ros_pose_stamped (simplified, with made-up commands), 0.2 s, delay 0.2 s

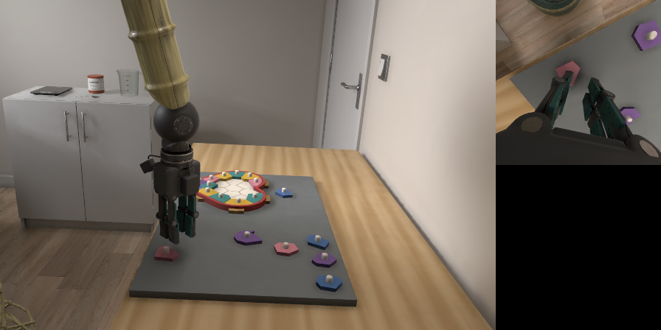R 499 -439 875, 0 1 -100, 97 25 1, 30. Base. Camera 163 -1203 1310, 52 79 -33, 84 -54 4
pose: {position: {x: 0.4995, y: -0.4388, z: 0.8750}, orientation: {x: -0.611, y: -0.791, z: -0.004, w: 0.001}}
gripper: {position: 0.0297}
base: {forward: 0.0000, left: 0.0000, turn_left: 0.000}

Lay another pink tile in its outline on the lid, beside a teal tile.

pose: {position: {x: 0.4773, y: -0.4499, z: 0.8613}, orientation: {x: -0.605, y: -0.796, z: -0.002, w: 0.001}}
base: {forward: 0.0001, left: 0.0001, turn_left: 0.000}
